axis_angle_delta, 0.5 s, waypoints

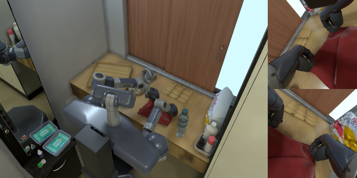R 585 -33 824, 2 -1 -100, 95 -31 2, 0, tips 16 44 121, 21 57 124, 4 59 124, -13 56 121, -27 58 110. L 617 132 831, -1 0 -100, -79 62 1, 0, tips 16 -45 121, 21 -58 124, 4 -59 125, -12 -56 122, -28 -58 109. Base. Camera -453 -498 2235, 55 43 -72, 60 -80 -1

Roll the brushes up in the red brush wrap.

right position: -0.1 -0.2 1.0; rotation: 0.23 0.44 0.87 2.3; thumb: 0.1 0.2 -0.1; index: 0.0 -0.2 -0.1; middle: 0.0 0.0 0.0; ring: 0.0 0.0 0.0; little: 0.0 0.0 0.0
left position: -0.7 0.2 2.4; rotation: -0.24 -0.97 -0.01 0.4; thumb: 0.0 -0.2 0.0; index: 0.0 0.2 -0.1; middle: 0.0 0.0 0.0; ring: 0.0 0.0 0.0; little: 0.0 0.0 0.0
base: 0.0 0.0 0.0
